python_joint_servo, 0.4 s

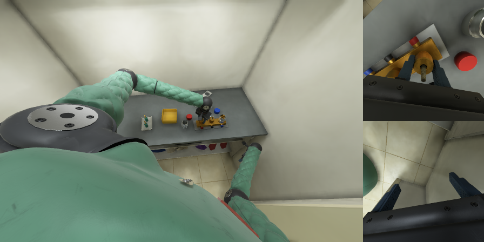R joints 17 -8 15 57 -12 -72 -80, 732 -233 577, 0 0 -100, 95 -30 0, 110. L joints 57 46 -91 101 61 -71 -125, 674 218 865, 0 0 -100, 10 100 0, 39. Torso joints 930. Base. Head 34 55. Camera 124 44 1678, 46 31 -83, 56 -83 0
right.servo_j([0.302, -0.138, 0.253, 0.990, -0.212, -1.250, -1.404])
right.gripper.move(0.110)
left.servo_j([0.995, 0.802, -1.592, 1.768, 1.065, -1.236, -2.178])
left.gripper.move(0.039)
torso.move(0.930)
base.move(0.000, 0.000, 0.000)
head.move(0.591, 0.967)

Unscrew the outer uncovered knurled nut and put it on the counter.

right.servo_j([0.303, -0.137, 0.253, 0.986, -0.212, -1.247, -1.404])
left.servo_j([0.897, 0.797, -1.463, 1.765, 1.022, -1.296, -1.317])
left.gripper.move(0.029)
torso.move(0.932)
